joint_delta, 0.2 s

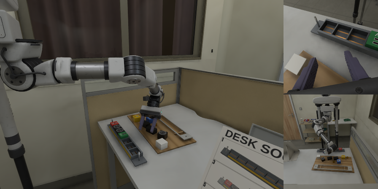R joints 26 93 -123 75 108 -108 7, 691 -34 75, -60 -46 -65, -61 79 0, 54. Torso joints 668. Base. Camera 326 -648 480, 46 84 -29, 87 -49 -1

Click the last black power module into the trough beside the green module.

R487508492516446505436500
